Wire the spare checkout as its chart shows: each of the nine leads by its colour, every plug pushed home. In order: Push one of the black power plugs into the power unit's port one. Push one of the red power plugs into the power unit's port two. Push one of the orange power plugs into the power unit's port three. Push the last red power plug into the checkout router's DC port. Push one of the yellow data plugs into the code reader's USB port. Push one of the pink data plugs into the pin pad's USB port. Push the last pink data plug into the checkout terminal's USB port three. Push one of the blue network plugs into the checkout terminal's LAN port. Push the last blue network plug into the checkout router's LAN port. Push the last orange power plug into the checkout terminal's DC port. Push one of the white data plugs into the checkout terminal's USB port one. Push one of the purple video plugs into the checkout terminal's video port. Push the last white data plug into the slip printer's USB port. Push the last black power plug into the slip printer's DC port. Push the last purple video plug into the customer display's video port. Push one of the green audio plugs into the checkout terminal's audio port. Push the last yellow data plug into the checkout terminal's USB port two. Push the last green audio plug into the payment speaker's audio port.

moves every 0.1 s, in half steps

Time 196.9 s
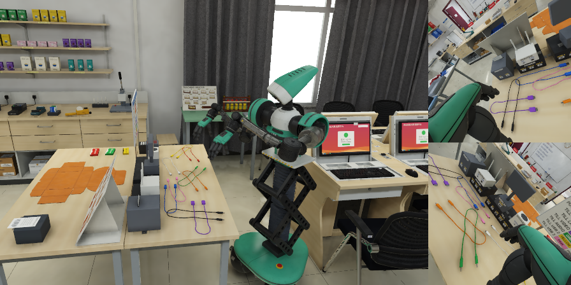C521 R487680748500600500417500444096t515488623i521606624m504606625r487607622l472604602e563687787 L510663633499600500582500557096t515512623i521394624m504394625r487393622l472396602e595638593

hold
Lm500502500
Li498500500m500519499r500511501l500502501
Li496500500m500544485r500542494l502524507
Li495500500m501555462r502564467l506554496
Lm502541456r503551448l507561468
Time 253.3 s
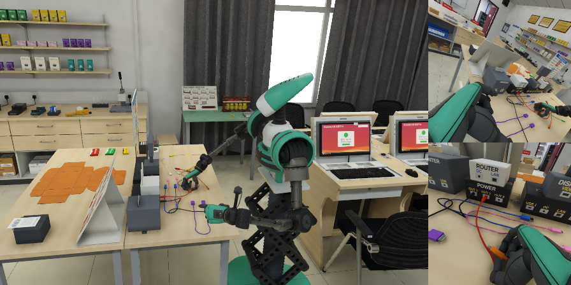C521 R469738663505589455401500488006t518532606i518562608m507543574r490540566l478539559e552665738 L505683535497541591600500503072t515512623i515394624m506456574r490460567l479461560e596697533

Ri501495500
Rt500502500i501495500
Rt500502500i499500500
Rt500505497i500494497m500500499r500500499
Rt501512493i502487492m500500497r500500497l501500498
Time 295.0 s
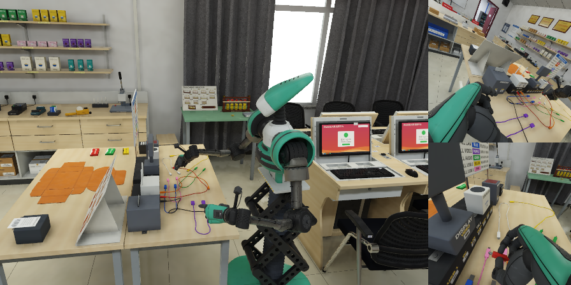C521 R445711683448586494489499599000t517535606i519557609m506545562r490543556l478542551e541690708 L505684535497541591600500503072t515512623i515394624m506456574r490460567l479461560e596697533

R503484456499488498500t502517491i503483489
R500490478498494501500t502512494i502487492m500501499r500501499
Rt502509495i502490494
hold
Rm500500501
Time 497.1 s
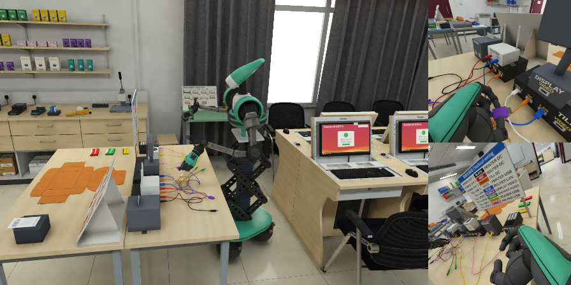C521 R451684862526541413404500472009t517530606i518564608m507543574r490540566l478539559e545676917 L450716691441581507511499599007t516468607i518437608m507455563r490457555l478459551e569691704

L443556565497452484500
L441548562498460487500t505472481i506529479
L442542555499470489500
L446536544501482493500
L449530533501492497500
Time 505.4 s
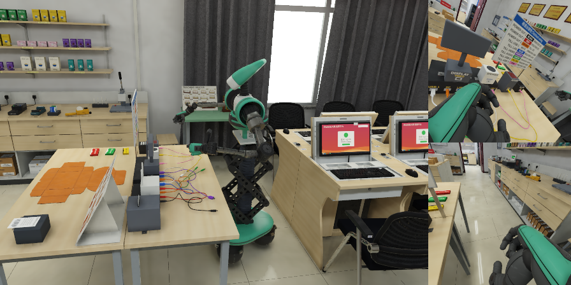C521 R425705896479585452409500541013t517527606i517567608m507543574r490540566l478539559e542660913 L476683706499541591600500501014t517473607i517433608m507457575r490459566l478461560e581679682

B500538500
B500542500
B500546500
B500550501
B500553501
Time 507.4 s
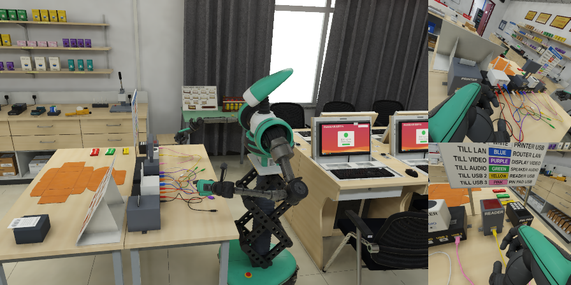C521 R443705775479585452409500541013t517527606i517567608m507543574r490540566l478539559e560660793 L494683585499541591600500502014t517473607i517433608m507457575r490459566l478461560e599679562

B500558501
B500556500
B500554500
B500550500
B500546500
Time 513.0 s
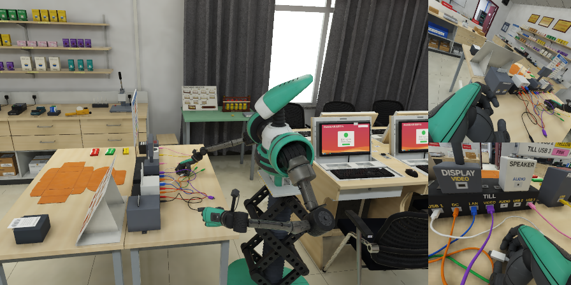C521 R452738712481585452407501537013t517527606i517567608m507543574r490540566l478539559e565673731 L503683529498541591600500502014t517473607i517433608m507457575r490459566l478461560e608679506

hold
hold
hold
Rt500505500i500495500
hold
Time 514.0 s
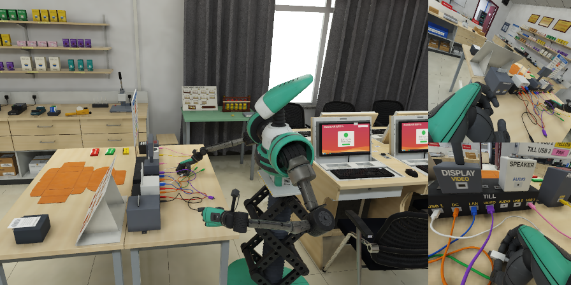C521 R452738712481585452407500537005t518531607i519558608m507543574r490540566l478539559e565673731 L503683529498541591600500502014t517473607i517433608m507457575r490459566l478461560e608679506

Rt500505497i500495497
Rt502516491i503484490m500500497r500500498l501500498
Rt503525483i505476482r500500497
Rt504528481i507474479m500500497l501500497
Ri506474479m500500497r500500497
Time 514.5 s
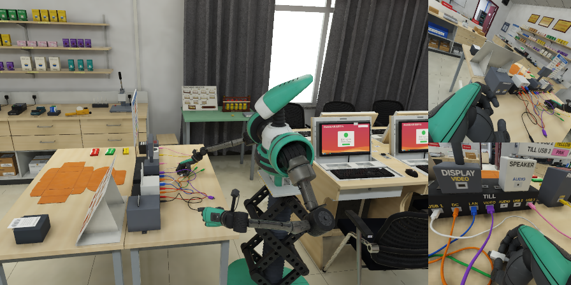C521 R452738712481585452407500537003t518533606i519558608m507543571r490540563l479539557e565673731 L503683529498541591600500502014t517473607i517433608m507457575r490459566l478461560e608679506

Rt504528480m500500497r500500497l501500498
Rt504528479m500500497l500500498
Ri507473478m500500497r500500497l500500498
hold
R500498500m500500497r500501497l500501498
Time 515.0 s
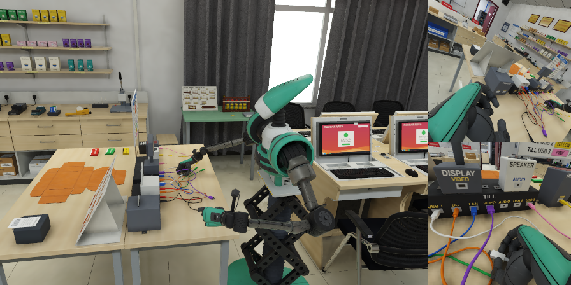C521 R452738712481585452407500537002t518534607i518558609m507544567r490540559l479539554e565673731 L503683529498541591600500502014t517473607i517433608m507457575r490459566l478461560e608679506

R502496504
R503488507
R504480513t503528478i507472477m500501498r500501498l500501498
R506466517
R508454521
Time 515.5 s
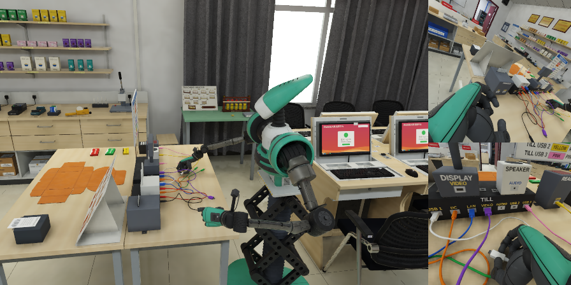C521 R453734715481585452407500537002t518534607i518558609m507544563r490541556l478541551e567670733 L503683529498541591600500502014t517473607i517433608m507457575r490459566l478461560e608679506

R507440514m500501499r499502499l500501500
R507434501500504500500
R507430479500506500500
R509430454500510500500
R511436430500516500500
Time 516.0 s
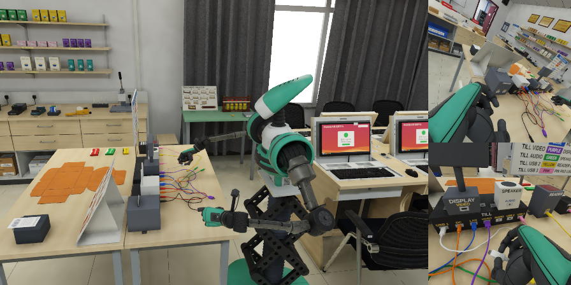C521 R455719714479586453409500540003t518534607i518558609m507545562r489543556l478542551e571663736 L503683530498541591600500502014t517473607i517433608m507457575r490459566l478461560e608679506

R514448409500520500500
R514460396500522500500
R512470387498524501500
R513478385496526502500
R512488383495524503500
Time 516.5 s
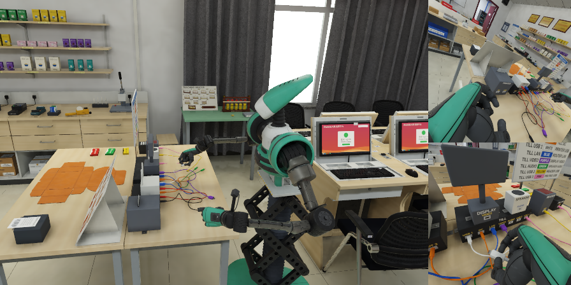C521 R458707686468585458420500560003t518534607i518558609m507545562r489543556l478542551e570675730 L503683530498541591600500502014t517473607i517433608m507457575r490459566l478461560e608679506

R511496381495522504500e460566440
R512500379494522505500e458570427
R512502379494522505500e458570414
R511504381494522505500e459566402
R509500391496520506500e465554404
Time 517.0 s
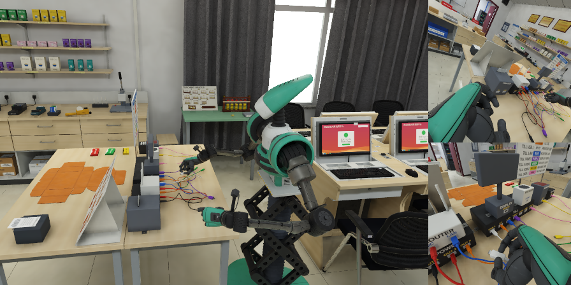C521 R460707658458582461432500574003t518534607i518558609m507545562r489543556l478542551e559693710 L503683530499541591600500502014t517473607i517433608m507457575r490459566l478461560e608679506

R508502407496518506500e472540414
R508502429497514504500e479526434
R506500453497508504500
R503500474498504501500
hold
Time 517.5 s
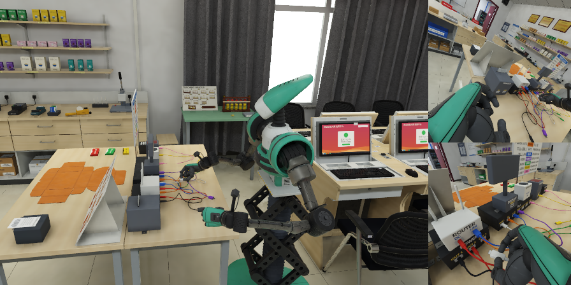C521 R461707639449579465443499582003t518534607i518558609m507545562r489543556l478542551e554699694 L503683529498541591600500502014t517473607i517433608m507457575r490459566l478461560e608679506

hold
R500500500500500500500
R500500500
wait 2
B500501500
B500503500
B500505500
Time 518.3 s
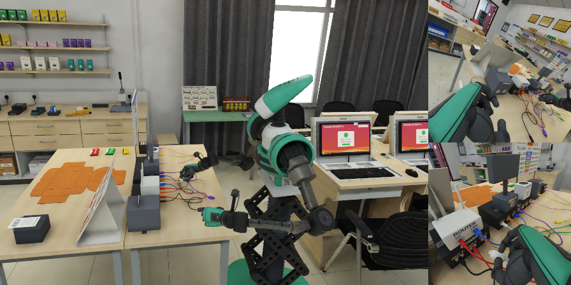C521 R461708638449579465443500582003t518534607i518558609m507545562r489543556l478542551e554700693 L503683529498541591600500502014t517473607i517433608m507457575r490459566l478461560e608679506

B499506500
B499507500
B499508500
B500509500
B499510500
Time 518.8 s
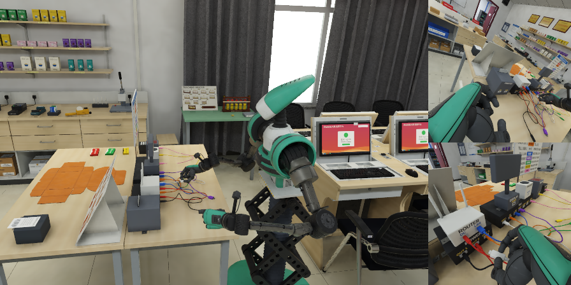C521 R462707635449579465443500582003t518534607i518558609m507545562r489543556l478542551e555700690 L504683526498541591600500502014t517473607i517433608m507457575r490459566l478461560e609679502

B499510500
B499511500
B500511500
B499511499
B499510499
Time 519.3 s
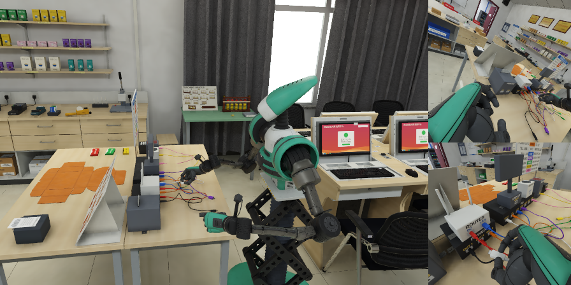C521 R463707629449579465443500582003t518534607i518558609m507545562r489543556l478542551e556700684 L505683520499541591600500502014t517473607i517433608m507457575r490459566l478461560e610679496

B499510500
B500509500
B499508500
B499506500
B500505500
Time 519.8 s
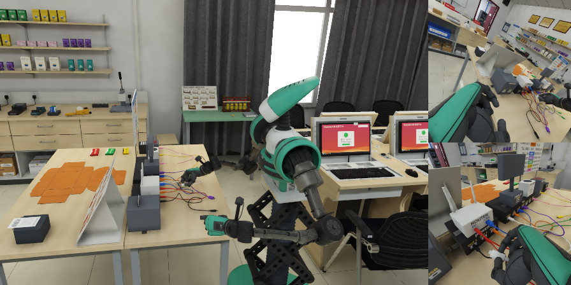C521 R464708624449579465443500582003t518535607i518558609m507545562r489543556l478542551e557700680 L506683515499541591600500502014t517473607i517433608m507457575r490459566l478461560e611679492

B500504500
B500503500
hold
hold
hold
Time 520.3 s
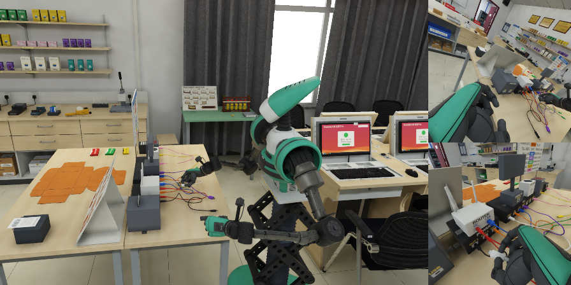C521 R465707623449579465443500582003t518535607i518558609m507545562r489543556l478542551e557700679 L506683514499541591600500502014t517473607i517433608m507457575r490459566l478461560e611679491

hold
hold
hold
hold
hold
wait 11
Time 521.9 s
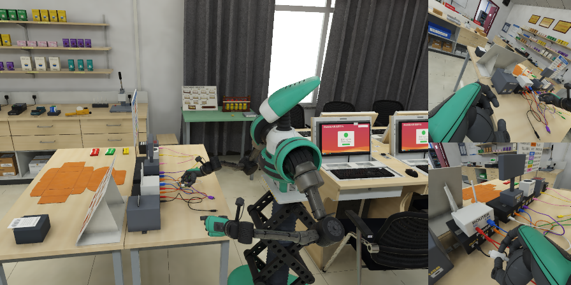C521 R465707623449579465443500582003t518535607i518558609m507545562r489543556l478542551e557700679 L506683515499541591600500502014t517473607i517433608m507457575r490459566l478461560e611679491

B497506500
B492515500
Rt504528479i507471476 B488523500
B488523501
B491518501
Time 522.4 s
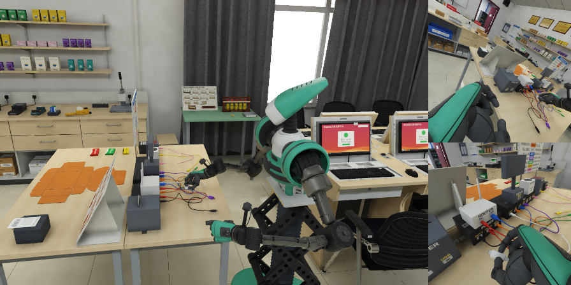C521 R471707614449579465443499582003t518535607i518558609m507545562r489543556l478542551e562699672 L513683506498540591600500502014t517473607i517433608m507457575r490459566l478461560e616679484

B496509500
B499511500
B500521500
B499534501
B499541501
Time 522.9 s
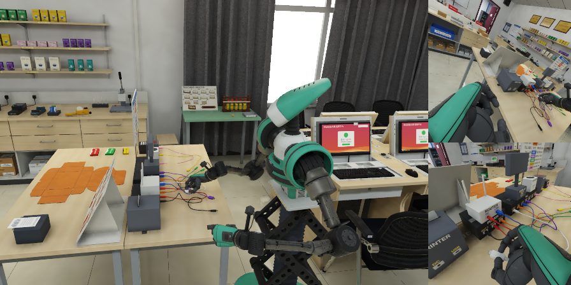C521 R472708605450579464443500582003t518535607i518558609m507545562r489543556l478542551e565699662 L514683497498541591600499502014t517473607i517433608m507457575r490459566l478461560e619679475

B499545501
B499541501
B499532501
B500520500
hold
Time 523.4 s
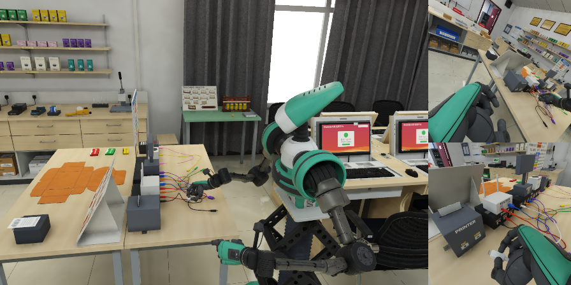C521 R476707587450579465443499582003t518535607i518558609m507545562r489543556l478542551e568700644 L518683478498540591600500502014t517473607i517433608m507457575r490459566l478461560e623679456

hold
hold
hold
hold
hold
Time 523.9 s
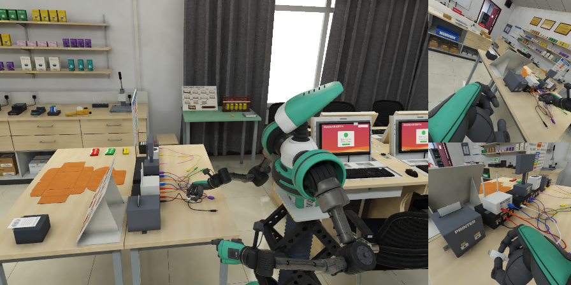C521 R476707588450579465443500582003t518535607i518558609m507545562r489543556l478542551e568700644 L518683479498541591600500502014t517473607i517433608m507457575r490459566l478461560e623679456

hold
R493508503502506499500
R482516504503512496500
R469530504504522494500
R455544504505532491500
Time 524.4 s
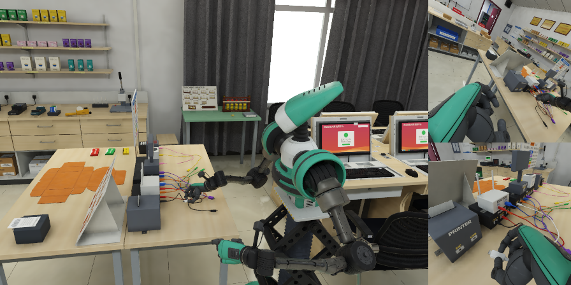C521 R471712589449581472452500588003t518535607i518558609m507545562r489543556l478542551e566700639 L518683479498541591600500502014t517473607i517433608m507457575r490459566l478461560e623679456

R441554506505538491500
R435558507505540491500
R435556507503534492500e448486439
R440550505502526495500e450480451
R451540504501516497500e455478471
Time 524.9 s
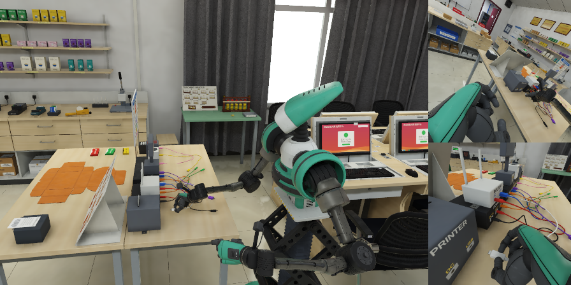C521 R455727591449585489480500598003t518535607i518558609m507545562r489543556l478542551e553698623 L518683479498541591600500502014t517473607i517433608m507457575r490459566l478461560e623679456

R462530500501510497500e463478487
R474518501e472484493
R483510502500502500500e486490494
R493504499e496496497
R497500499
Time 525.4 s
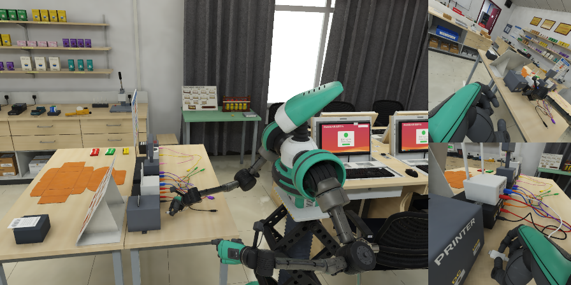C521 R450731591449586491483500599003t518535607i518558609m507545562r489543556l478542551e547694621 L518683479498541591600500502014t517473607i517433608m507457575r490459566l478461560e623679456

hold
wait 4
R500500500
R492500497501500502500
R481498494504498503500
R476498492504498505500
